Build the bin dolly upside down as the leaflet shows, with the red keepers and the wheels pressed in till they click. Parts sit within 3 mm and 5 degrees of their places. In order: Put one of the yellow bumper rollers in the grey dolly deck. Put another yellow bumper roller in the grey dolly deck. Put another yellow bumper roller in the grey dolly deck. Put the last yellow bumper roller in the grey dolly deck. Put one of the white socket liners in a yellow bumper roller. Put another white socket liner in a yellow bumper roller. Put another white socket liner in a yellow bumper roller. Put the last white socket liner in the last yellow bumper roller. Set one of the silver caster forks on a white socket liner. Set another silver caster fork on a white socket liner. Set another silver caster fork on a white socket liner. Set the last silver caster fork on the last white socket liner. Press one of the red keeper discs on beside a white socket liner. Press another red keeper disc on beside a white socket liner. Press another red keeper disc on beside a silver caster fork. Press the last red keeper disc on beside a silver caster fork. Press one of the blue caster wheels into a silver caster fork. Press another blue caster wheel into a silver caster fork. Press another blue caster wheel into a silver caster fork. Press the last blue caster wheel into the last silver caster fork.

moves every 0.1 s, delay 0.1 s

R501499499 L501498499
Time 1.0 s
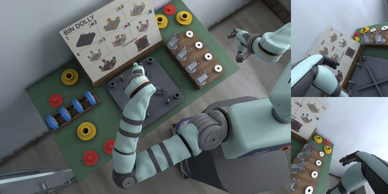C574 R585690356500600500481500598081t513490603i518589604m503590605e657636364 L494696324500600500519500402080t513510603i518411604m503411605e485688239

R502495498e501491494 L501495498e501493497
R502487498501500500500e503474485 L502487498e503480492
R502479497e504463479 L502479497501500501500e503469490
R502476497e504463480 L502476497e502466492
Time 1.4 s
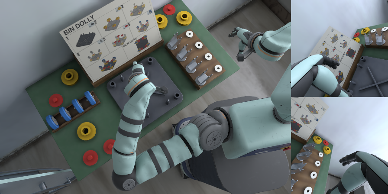C574 R585686356500600501481500598081t513490603i518589604m503590605e658630361 L494692324500600500519500402080t513510603i518411604m503411605e485684238

R502478499e503469484 L502478499500500500500e500469496
R501484501e501475488 L501484501e499475498
R500493503499500500500e500485493 L500492503e500486499
Re499494497
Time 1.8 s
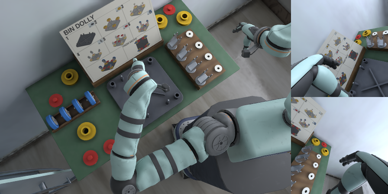C574 R585678355500600500481500598081t513490603i518589604m503590605e660616353 L495684324500600500519500402080t513510603i518411604m503411605e486671235

L501499500
hold
hold
R502498498
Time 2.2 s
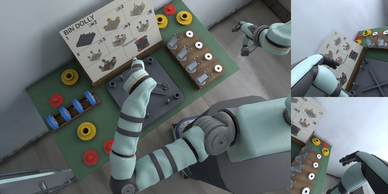C574 R585679356501600500481500598081t513490603i518589604m503590605e659614353 L494685325500600500519500402080t513510603i518411604m503411605e486669235

R502499498499500501500
R501501496496500502500
R501504491492501502500e502504504
R501507486487502504500e503507506
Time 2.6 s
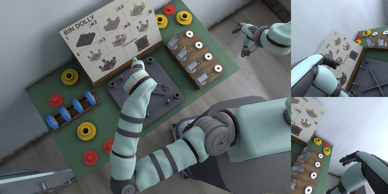C574 R585679355499600495481504598081t513490603i518589604m503590605e660615354 L494685324500600500519500402080t513510603i518411604m503411605e486669235

R500508480482503506500e506510510
R500507475478504507500e508514513
R499505470473505509500e511517515
R498501466468506510500e514521517
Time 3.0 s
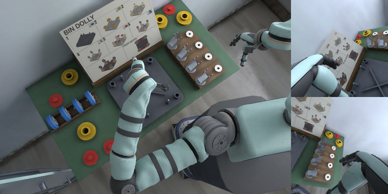C574 R584683344489594467485531594081t513490603i518589604m503590605e663619357 L494685324500600500519500402080t513510603i518411604m503411605e486669235

R498494463463509511500e516525518
R498486462458512511500e518528518
R497476464455514512500e521530517
R497465469451516512500e523534516
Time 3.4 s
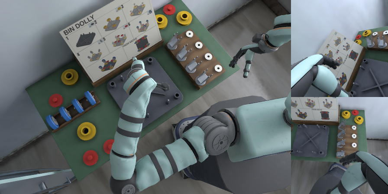C574 R582678327468558425488576564081t513490603i518589604m503590605e670629365 L494685324500600500519500402080t513510603i518411604m503411605e486670235

R497454479447519510500e526537515
R499446493444521508500e527539512
R501442508441523507500e529542509
R505442525439524505500e532545506
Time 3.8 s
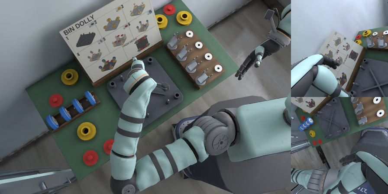C574 R580656320439486422485599494081t513490603i518589604m503590605e681644371 L494685324500600500519500402080t513510603i518411604m503411605e486670235

R509447543437524502500e532543501
R514457558435523499500e532543497
R519471570434523498500e534541492
R526489580434523497500e535541487
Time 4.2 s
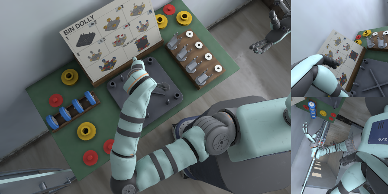C574 R583633344420440490469555423081t513490603i518589604m503590605e695661371 L494685324500600500519500402080t513510603i518411604m503411605e486670235

R534508587435524496500e536540482
R543529590436526495500
R554550589438528494500
R566567580442529492500e539528463
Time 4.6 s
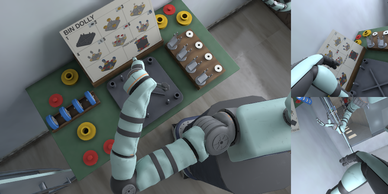C574 R598642385428477566438478424081t513490603i518589604m503590605e711676363 L494685324500600500519500402080t513510603i518411604m503411605e486670235

R574578563446529490500e536523460
R577582541450526488500e534515458
R575580520454522487500e528507460
R569573502457518487500e524500463
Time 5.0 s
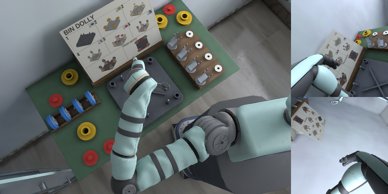C574 R631679410461548579413453486081t513490603i518589604m503590605e728685346 L495684324500600500519500402080t513510603i518411604m503411605e486670235

R562564488460515488500e520493467
R554553478464512489500e516489471
R546542472468510490500e513487474
R539532469471507492500e510487478
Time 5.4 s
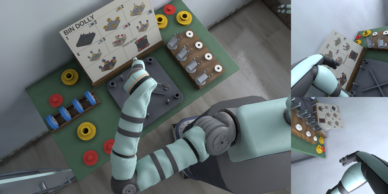C574 R659709401488591539408476530081t513490603i518589604m503590605e738682328 L495684325500600500519500402080t513510603i518411604m503411605e486669235

R532524469475505493500e507487483
R525517472479503494500e506487486
R519511477483502495500e503488492
R513507482487502497500e502491494
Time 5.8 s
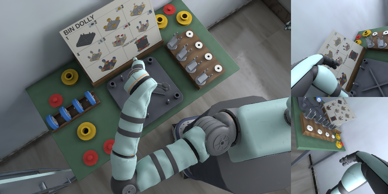C574 R670717389497599511408493539081t513490603i518589604m503590605e740678323 L495684324500600500519500402080t513510603i518411604m503411605e486669235

R508503487491501498500e502493495
R505500493
R502500497
hold
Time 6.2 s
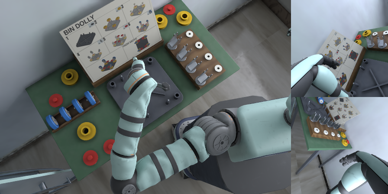C574 R674719385500600500409499541081t513490603i518589604m503590605e741675320 L495684324500600500519500402080t513510603i518411604m503411605e486669235

R500498499
hold
B500502502
B501509509
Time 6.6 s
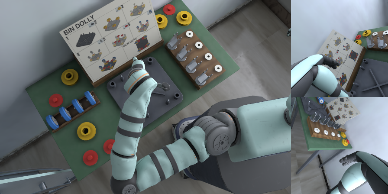C574 R673719385500600500409500541081t513490603i518589604m503590605e741675320 L495684324500600500519500402080t513510603i518411604m503411605e486670235

B501521522
B501534535
B501545546
R493496497500500499500 B501554555
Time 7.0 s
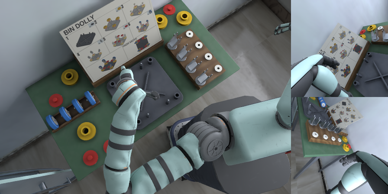C574 R655720388499600500406499533081t513490603i518589604m503590605e729675327 L481684313499600500527500404080t513510603i518411604m503411605e480670225

R497498498 B501559561
B501561563
B501559561
B501555557
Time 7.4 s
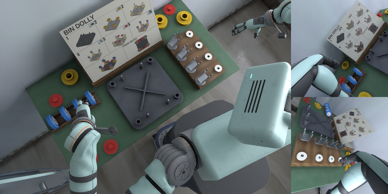C574 R600719387500600500401500513081t513490603i518589604m503590605e684675345 L446685278500600500546500411080t513510603i518411604m503411605e464670189

B501547549
B501537539
B501526527
B501513513
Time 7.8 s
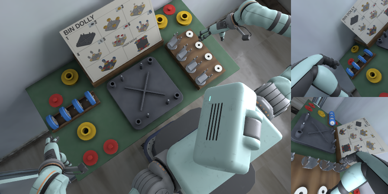C574 R571719381500600500400500501081t513490603i518589604m503590605e661675349 L430685255500600501556500417080t513510603i518411604m503411605e459670172

hold
hold
hold
hold
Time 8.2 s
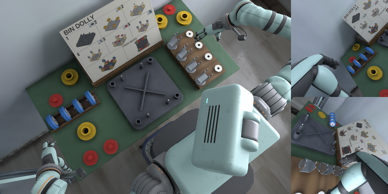C574 R569720382499600500400499500081t513490603i518589604m503590605e656676350 L431684254499600500557500418080t513510603i518411604m503411605e458669168

hold
hold
hold
hold
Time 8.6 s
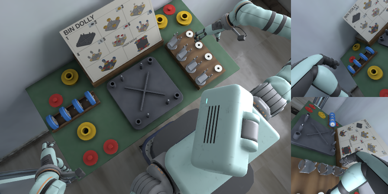C574 R568719381500600500400500500081t513490603i518589604m503590605e656675350 L429685253500600500557500418080t513510603i518411604m503411605e458670168

hold
hold
Li501500500
Lm501500500
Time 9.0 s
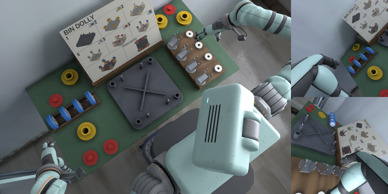C574 R569719381500600500400500500081t513490603i518589604m503590605e656675350 L430684253500600500557500418080t513510603i518411604m503411605e458670168

Li502500500m502500500
hold
hold
hold
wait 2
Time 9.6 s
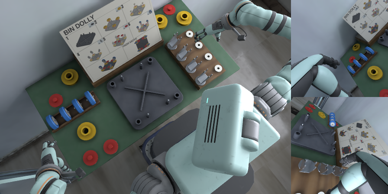C574 R569719381500600500400500500081t513490603i518589604m503590605e656675350 L430684253500600500557500418080t513510603i520411604m505411605e458670168

hold
Ri501500500
Rm501500500
Ri502500500m502500500
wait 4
R499498506500502500500m500499500 L502505500m500501500e499507500
R497498515500504500500t500502501i500495501m500497500 L505514503500502500500t500498501i500505501m500503500e497516501
R493499528500507500500t500508501i500489501m500492500 L514525511500505500500t500492501i500511501m500508500
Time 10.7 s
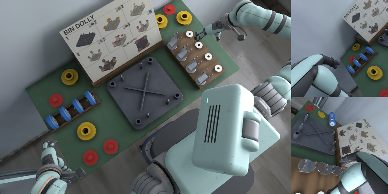C574 R568719382500600500400500501081t513490603i520589604m505590605e656675351 L430686253500600500558500418080t513510603i520411604m505411605e458671168

R490500539500511500500t500512501i500488501m500488500 L521533519500508500500t500488501i500512501m500512500
R489505545500512500500t500512501i500495500m500489500 L523536527500510500500t500488501i500505500m500510500
R489513547501512500500i500497500m500495500 L520535533500511500500i500503500m500505500
R489521545501512500500t500497500i500499500m500499500 L509534536500512499500t500503500i500501500m500501500
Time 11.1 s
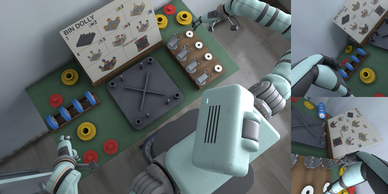C574 R564720398500600499401500515066t513500606i520577606m505578605e648681358 L438700261500600500548500412065t513500605i520423606m505422605e455675170

R490527541501512501500t500504500i500494500m500496500 L495534537501513499500t500496500i500506500m500504500
R491531538501511500500t500498499i500499500m500499500 L482535533501512500500t500502499i500501500m500501500
R491532537501511500500t500499499 L475537527501511500500t500501499
R491532537502511500500t500497499 L476540519501509500500t500503499
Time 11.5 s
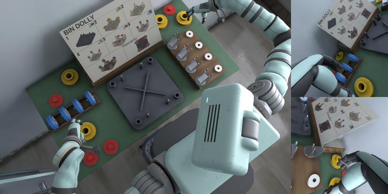C574 R559732417500600499405500532058t513503606i520574606m505575605e637692364 L436716277501600499531499405058t513497606i520426606m505425605e445668181

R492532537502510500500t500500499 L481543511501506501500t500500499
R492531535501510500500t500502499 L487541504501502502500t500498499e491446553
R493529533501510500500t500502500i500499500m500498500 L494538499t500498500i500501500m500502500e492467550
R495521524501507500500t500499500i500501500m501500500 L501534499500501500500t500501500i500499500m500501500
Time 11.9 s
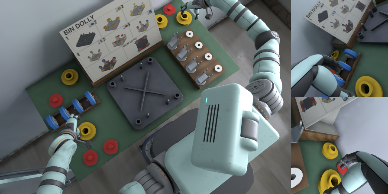C574 R555747433500600499411500546061t513502605i520575606m505576605e623701369 L427735283500600500522500403061t513498605i520425606m505424605e439650200

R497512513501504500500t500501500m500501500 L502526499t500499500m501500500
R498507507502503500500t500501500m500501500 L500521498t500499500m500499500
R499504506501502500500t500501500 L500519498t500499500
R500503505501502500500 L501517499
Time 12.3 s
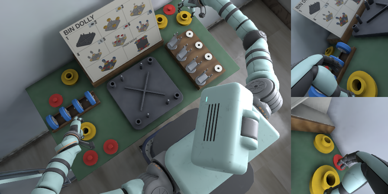C574 R553754441500600499415500552060t513503605i520576606m505576605e614704370 L428748283500600500522500402060t513497605i520424606m506425605e435651210

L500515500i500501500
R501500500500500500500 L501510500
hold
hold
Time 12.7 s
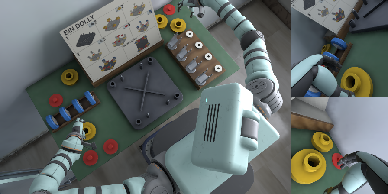C574 R553755443500600500416500554060t513503605i520576606m505576605e612704370 L428755283500600500522500402060t513497605i520424606m505424605e434650220

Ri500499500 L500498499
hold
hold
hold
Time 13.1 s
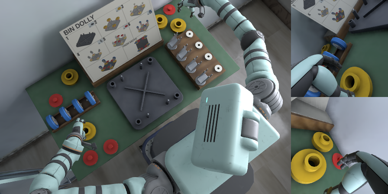C574 R553755443500600500416500554060t513503605i520576606m505576605e612704370 L428755283500600500522500402060t513497605i520425606m505424605e434650220

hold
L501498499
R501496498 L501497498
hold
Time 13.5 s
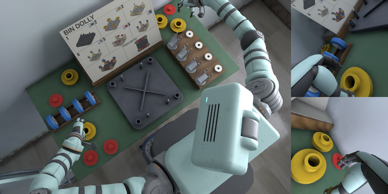C574 R553755443500600500416500554060t513503605i520575606m505576605e612704370 L428755283500600500522500402060t513497605i520425606m505424605e434650220

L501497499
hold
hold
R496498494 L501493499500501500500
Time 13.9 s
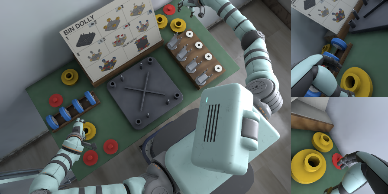C574 R553755443500600500416500554060t513503605i520575606m505576605e612704370 L428755283500600500522500402060t513497605i520425606m505424605e434650220

R491498487 L501486499500503500500
R486498479 L500475499500508500500
R482499474 L500464499500515500500
R484499478 L501458498500522499500
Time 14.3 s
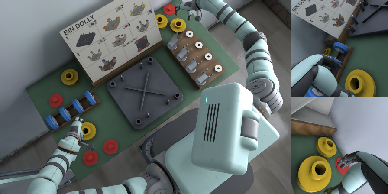C574 R548755436500600500416500554060t513503605i520575606m505576605e615705369 L428747283500600500512500401060t513497605i520425606m505424605e435646217

R489500485 L501457498500526499500e508495472
R495500492 L501458498500525500500e506501475
R499499497 L501462497499522500500e505501482
L501471498499515500500
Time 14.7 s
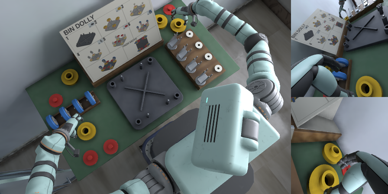C574 R544755431500600500416500554060t513503605i520575606m505576605e616706368 L428729283500600501476501403060t513497605i520425606m505424605e439642206

L501481499500507500500
L501489499500503500500
hold
hold
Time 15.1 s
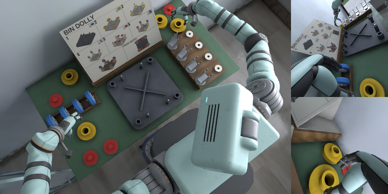C574 R544755431500600500416500554060t513503605i520575606m505576605e616706369 L428723283500600500466500406060t513497605i520425606m505424605e441642203

hold
hold
R501508499
R501517499t500502500i500498500m500497500
R501517499t500508500i500493500m500492500
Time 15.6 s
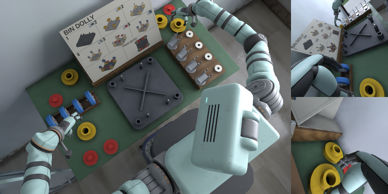C574 R544758431500600500416500554060t513503605i520575606m505576605e616707368 L428723283500600500466500406060t513497605i520425606m505424605e441642203

R500512499t500511500i500489500m500488500
R500505499501501500500t500511500i500489500m500488500
Rt500510500i500490500m500495500
Rt500497500i500494500m500499500
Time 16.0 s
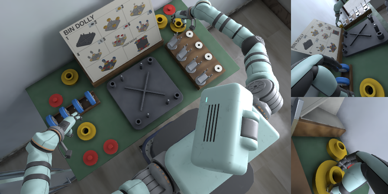C574 R544763431500600500416500554039t513513605i520564606m505564606e614710367 L428723283500600500466500406060t513497605i520425606m505424605e441642203

Rt500503499i500498499m500496499
R501499500t501514497i499494498m500491497
R501498500t502527493i499490497m500488496
R501492499t502527493i499489497m499488496
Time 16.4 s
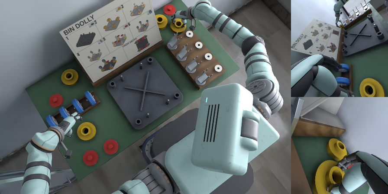C574 R544763431500600500416500554036t513513604i520561605m506563605e614710367 L428723283500600500466500406060t513497605i520425606m505424605e441642203

R501483499t502528492i499487497m499486496
R500471499t502527493
R500461499
R501455498500499500500
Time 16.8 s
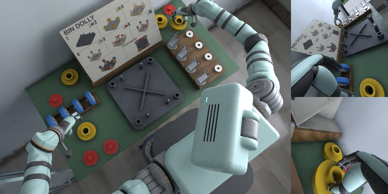C574 R544754431500600501416500554035t513514604i520561605m505562605e616707368 L428723283500600500466500406060t513497605i520425606m505424605e441642203

R499453495500497501500
R495455485499491500500
R490459473499485500500
R486470462500479500500
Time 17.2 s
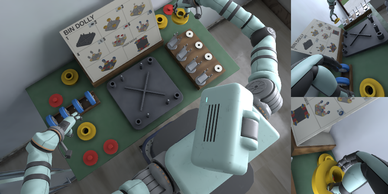C574 R542735426500600500411500546035t513514604i520561605m505562605e620698371 L428723283500600500466500406060t513497605i520425606m505424605e441642203

R483481454500474500500
R481491450499471500500
R480496449499470500500
R480499449499470500500
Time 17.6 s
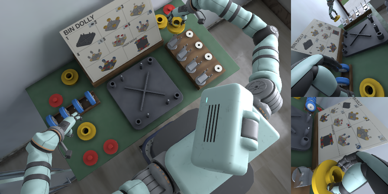C574 R535728406500600501400500509035t513514604i520561605m505562605e621696371 L428723283500600500466500406060t513497605i520425606m505424605e441642203

R481499449499470500500
R481499449499470501500
R480499449499471501500
R480499448499471500500
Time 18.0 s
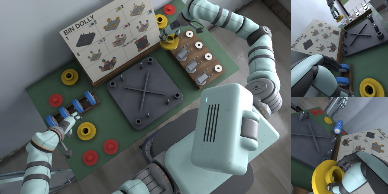C574 R526728384499600501407500464035t513514604i520561605m505562605e616698372 L428723283500600500466500406060t513497605i520425606m505424605e441642203

R480499448499470500500
R480499448499470500500
R480499448499471500500
R481498449500471500500
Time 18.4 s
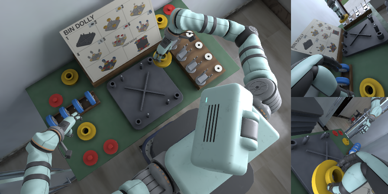C574 R517728362500600500431500428035t513514604i520561605m505562605e604700373 L428723283500600500466500406060t513497605i520425606m505424605e441642203

R481498449500471501500e457506496
R481499449499471501500
R481498450499471500500
R481498450500471500500
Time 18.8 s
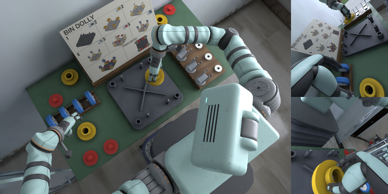C574 R509728339500600500469500405035t513514604i520561605m505562605e585702372 L428723283500600500466500406060t513497605i520425606m505424605e441642203

R481498450500471500500
R482498450500472500500
R482499450499472500500
R482500450499471501500
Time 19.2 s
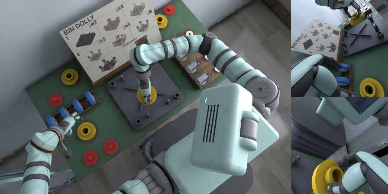C574 R500728317500600500514500401035t513514604i520561605m505562605e563700365 L428723283500600500466500406060t513497605i520425606m505424605e441642203

R483502451500472501500e453497463
R486511458500477501500
R489522468500482501500
R494531481500489501500
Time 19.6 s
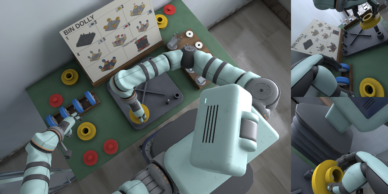C574 R492733297500600500551500414035t513514604i520561605m505562605e543699350 L428723282500600500466500406060t513497605i520425606m505424605e441642203

R499535492500495501500
R501528499
R502517501e501504498 L502498499
R501507500e499497501
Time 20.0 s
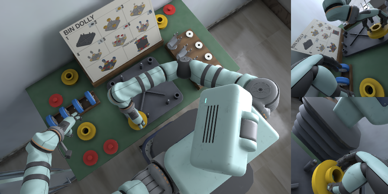C574 R491747294500600499557499418035t513514604i520561605m505562605e540706341 L428723283500600500466500406060t513497605i520425606m505424605e441642203

hold
hold
hold
R502498500
hold
